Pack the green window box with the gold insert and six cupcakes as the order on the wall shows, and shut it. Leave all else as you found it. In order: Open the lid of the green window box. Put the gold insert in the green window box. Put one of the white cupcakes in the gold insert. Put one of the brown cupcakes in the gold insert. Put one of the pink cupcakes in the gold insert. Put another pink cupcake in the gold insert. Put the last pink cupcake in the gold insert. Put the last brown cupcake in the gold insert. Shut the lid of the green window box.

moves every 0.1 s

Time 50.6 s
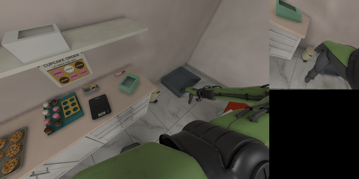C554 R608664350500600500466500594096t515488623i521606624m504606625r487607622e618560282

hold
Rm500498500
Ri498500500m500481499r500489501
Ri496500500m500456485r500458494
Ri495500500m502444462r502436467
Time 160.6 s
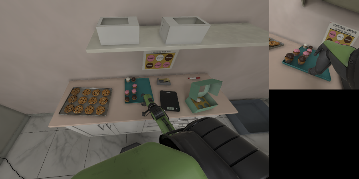C554 R514666344469587538495459591035t515512624i516581626m506543574r490540566e567632237

R445500510496494488500
R445502511494491489500
R449504511494490490500
R457505509494490493500
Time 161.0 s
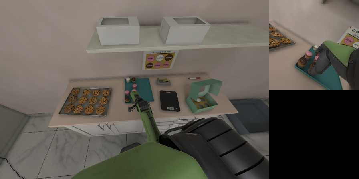C554 R493667349479594527477468592035t515512624i516581626m506543574r490540566e538637244

R469505506496492495500
R482504503498495497500
R492502501499498499500
R497500500
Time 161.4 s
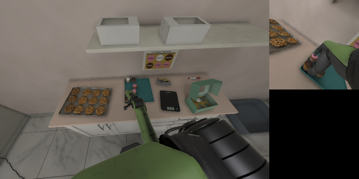C554 R486669350481595523470472591035t515512624i516581626m506543574r490540566e529637249

hold
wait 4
R501501500
hold
hold
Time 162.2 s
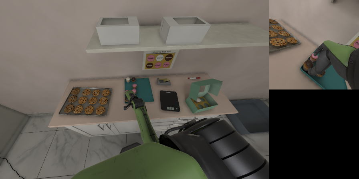C554 R486669350481595523471472591035t515512624i516581626m506543574r490540566e529637249

hold
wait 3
R499504505t501501500i500498500
R497509510500500499500t501503500i500497500m500500498r500500499
R496517514500499498500t500501500i499499500m500501500r500500501
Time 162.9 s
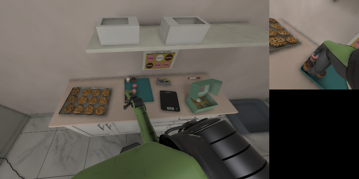C554 R486672353481596523470472591033t515513624i516579626m506544573r490541565e529637251

R496523515499499498500t500503500i500497500m500500499r500500499
R498524511498499498500t500501500i499500500m500500501r500500501
R499519505t500501500
R500514500499500499500i500501500
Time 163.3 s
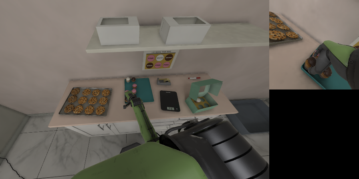C554 R485681356484596521469475592031t515515624i515578626m506544574r490540566e529637257

R500510499
R500506499499500500500
R500502500
hold
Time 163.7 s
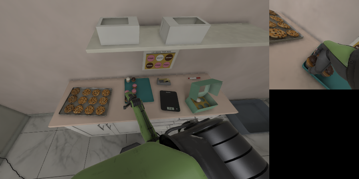C554 R485683356484597520469476592032t515515624i515579626m506544574r490540566e529637257

hold
Rt500504500i500495500
Rt500505500i500494500
hold
Rt500504500i500494500
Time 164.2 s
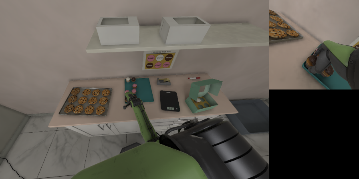C554 R485683356484597520469476592026t515518624i515574626m506544574r490540566e529637257

Rt500502500i500496499m500500499r500500499
Rm500500498r500500498
Rm500500497r500500497
hold
hold
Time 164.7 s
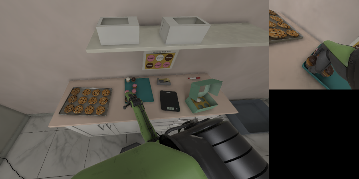C554 R485683356484597520469476592026t515518625i515573625m506544571r490541563e529637257

R500494500501500500500
R501486500502500501500t500504499m500500499r500500499
R505477498502501501500
R512471494502502501500
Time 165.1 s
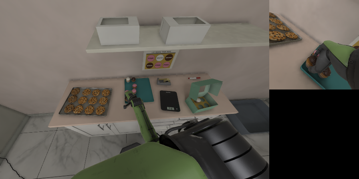C554 R486678356483596522469474592025t515519624i515573625m506544570r490541563e530637256

R526470489502504501500
R538473485502505500500
R547480484501506499500
R552487484501507499500
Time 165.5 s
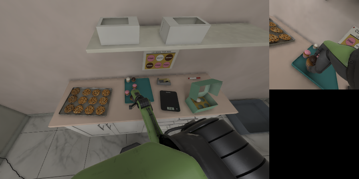C554 R501666350485595526476471593024t515519624i515573625m506544570r490540562e542638248

R553494485502506499500
R554497486503505499500
R554499487504503499500
R555499489504500499500
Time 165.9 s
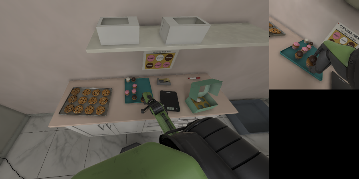C554 R524665344488594531483468593024t515519624i515573625m506544570r490540562e569632242

R556500491503497499500
R556500494502494500500
R555500497500490500500
R553500501498486500500
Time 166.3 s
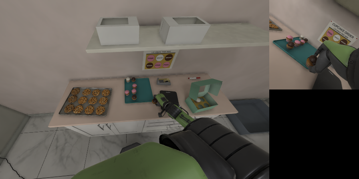C553 R547664341485594532474465590024t515519624i515573625m506544570r490540562e603609246

R550500504495484500500
R547500506494483500500
R545498506495482500500
R545496505495481500500
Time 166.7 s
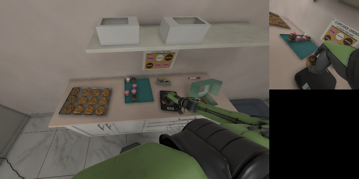C554 R568665342478595520452471583024t515519624i515573625m506544570r490540562e619580263

R546493503496482501500
R547489500497484501500
R548485497498485502500
R549481494499486503500
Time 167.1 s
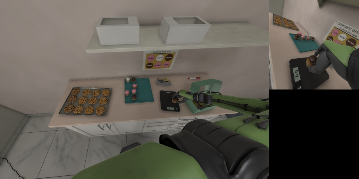C554 R589660342473596510433474570024t515520624i515573625m506544570r490540562e620569273

R549478491499488503500
R548475489499490503500
R547473488499493503500t499501500i500497500
R547473487499496503500
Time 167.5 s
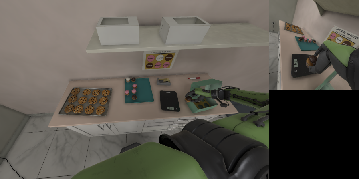C554 R610650338468594505425471560024t515519624i515573625m506544570r490540562e620565276

R548475489500503502500
R547479493500509500500t500503500
R541488499500514498500
R535498504499517496500
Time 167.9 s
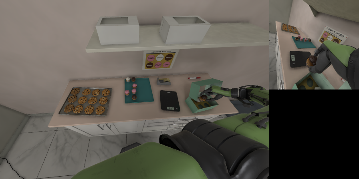C554 R630640335468594508432471567024t515519624i515572625m506544570r490540562e620567275

R528506509499519496500i501497500
R523511511500519496500
R519514512500519496500
R517515512500519497500
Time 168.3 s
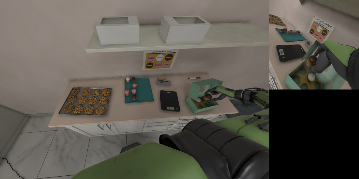C554 R641644339476596515452475584023t515520624i516572626m506544570r490540562e620570273

R515515513500520498500
R515515513500520498500
R513515512499519498500
R512515511499519498500
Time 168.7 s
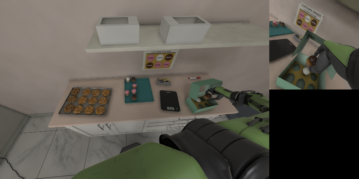C554 R648651345483597520477477595023t515520624i516572626m506544570r490540562e619573271

R511513509500517498500
R508511508500515499500t501503500
R506507506500511499500
R503504503501507499500
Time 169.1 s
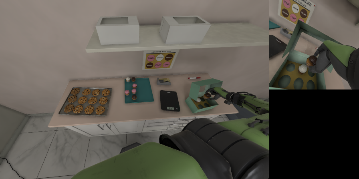C554 R652656348489597522498478597023t515520624i516572626m506544570r490540562e619576270

R501502501
R500501500
hold
hold
hold
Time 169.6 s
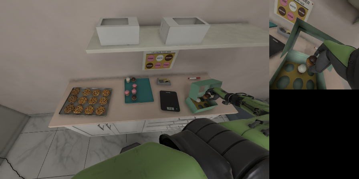C554 R652657349490597523501477597023t515520624i516572626m506544570r490540562e619577270

R502501502500502500500
R503504503500506500500
R504506505499510500500
R505508505500513499500
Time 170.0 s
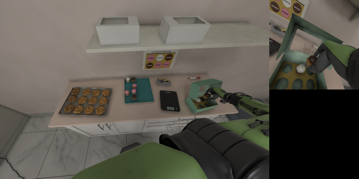C554 R653658350492597523509477597023t515520624i516572626m506544570r490540562e619577270

R506509505500515499500
R506509505501516499500
R506508505501516499500
R505508504501515499500t501503499i500496499
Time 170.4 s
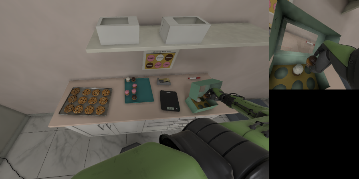C554 R657663353500597525533476591023t515520624i516572626m506544570r490540562e618579269

R504508504501515498500
R504508503502516498500
R504508502502515498500
R504509502502515497500
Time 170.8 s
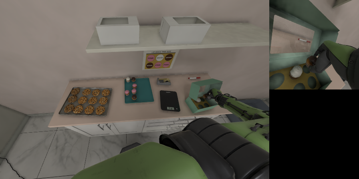C554 R659666354509596527552473581022t516520624i515571625m506544570r490540562e617583268

R506514503503515497500
R507519505503513497500
R507523506502508498500
R506524506501504499500
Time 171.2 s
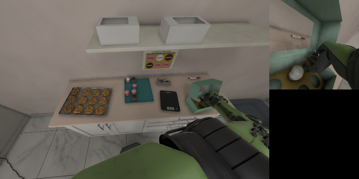C554 R662675355516595528563468571022t516520624i515571625m506544570r490540562e610596270

R504519504501501499500
R502512502501499499500
R501507501501498499500
R501505500
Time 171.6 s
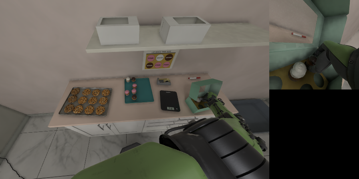C554 R663680356516594529562467571022t516520624i515571625m506544570r490540562e603603276

R501505500502498500500
R500505500502497500500
hold
R500500500500499499500
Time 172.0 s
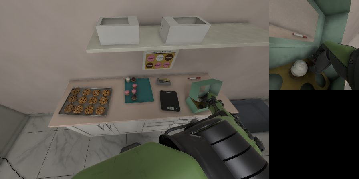C554 R663682356516594532560466572022t516520624i515571625m506544570r490540562e601604279

hold
hold
hold
Rt499504500
R499501500t500502500i500499500
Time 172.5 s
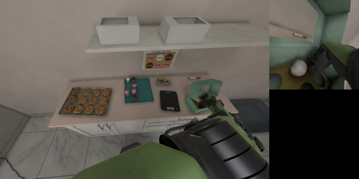C554 R663682356516594532560465572022t516520624i515571625m506544570r490540562e601604280

R499503499t500499500i500499500
R499503499500501500500t500498500i500502500
R500502500t500497500i500503500
Rt500495500i500504500
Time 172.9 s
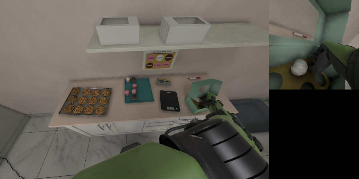C554 R663683356517593531560465572023t515521624i515573625m506544570r490540562e599605281

Rt500490500i500508500m500500501r500500501
R500500500t500488500m500500503r500500502
R500500499t500487501r500500503
Rt500487501m500500503
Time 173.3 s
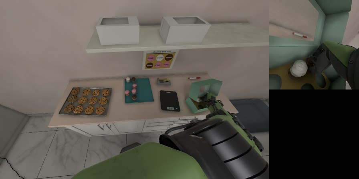C554 R663682356516593532560465572030t515517624i515580625m506543573r490540564e600605281

Rt500486501r500500503
Rt501486500
R500501499t501485500r500501503
R500499500t502484500
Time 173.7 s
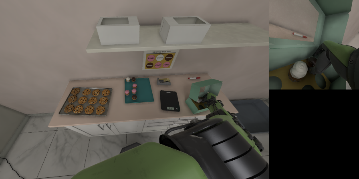C554 R664682357517593531560465572032t513515624i515580625m506543574r490539565e600605281

R500495500500499501500t502484500r500502503
R500492499t504484500i500501500r500502503
R499489497500497502500t504486499
R498482496501495502500t501502500
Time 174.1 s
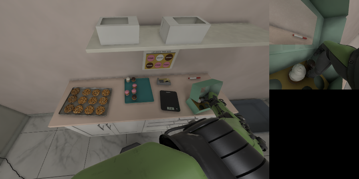C554 R663678356514594532558466574048t516499624i515581625m506543574r490541568e604602276

R496478494501491503500t499511500r500499499
R494477490500487505500t499512500
R492481487500484507500r500499498
R491486485500483508500r500500499
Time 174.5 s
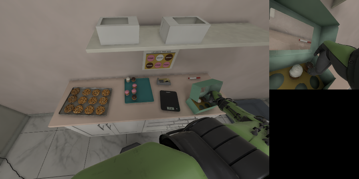C554 R660670352500594534545470584036t515511624i515581625m506543574r490540566e613592268

R490489483500482508500
R489490482500482507500
R487490482501482507500
R485488482502482507500
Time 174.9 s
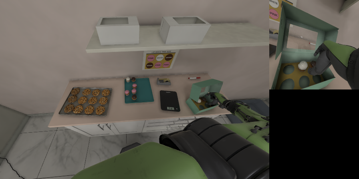C554 R654665344481593532525473593035t515512624i515581625m506543574r490540566e615588266

R484487482503482507500
R482487482504482507500
R480489481505482506500
R478491479506483505500
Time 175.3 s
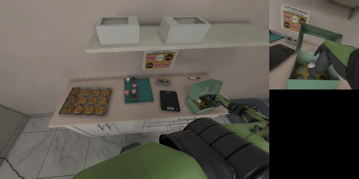C554 R647661338467589531505469595035t515512624i515581625m506543574r490540566e616587266

R477493478506483505500
R475494478507482505500
R473495480508482505500
R470497484509483504500
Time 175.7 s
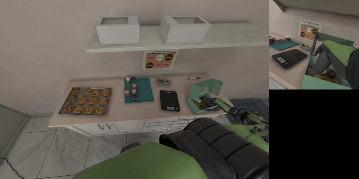C554 R637658329453583530483458589035t515512624i515581625m506543574r490540566e615590264

R463501491509484503500
R455505502510485502500
R450507512510488500500
R449508519509491499500
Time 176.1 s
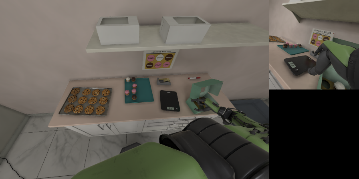C554 R618659329445578530466446577035t515512624i515581625m506543574r490540566e614592261

R450508523509494497500
R451508526509497496500
R452507526509499495500
R451505525509500494500
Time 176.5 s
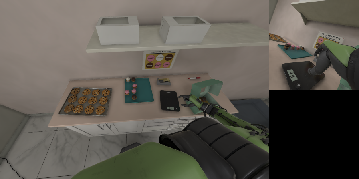C554 R594663341447576538457438565035t515512624i515581625m506543574r490540566e613595260

R450504525508502493500
R449503524508504493500
R449502523508505492500
R448501521508507491500
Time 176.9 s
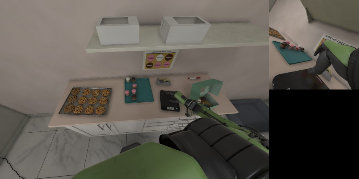C554 R575664350457576548454435561035t515512624i515581625m506543574r490540566e610600258

R447500520508509490500
R446500519508511489500
R446500517507512489500
R445500517506512488500
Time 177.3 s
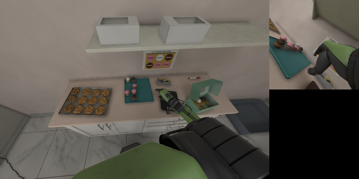C554 R550665360480575563453436561035t515512624i515581625m506543574r490540566e598614254

R445501517504511488500
R445502518501509487500
R446502518499507487500
R447502519496503487500
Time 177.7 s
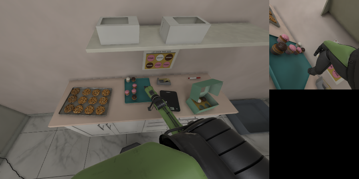C554 R530665368500575566450443565035t515512624i515581625m506543574r490540566e571632254

R447503519494500488500
R447503519492498488500
R447504519491495488500
R447504520490493489500
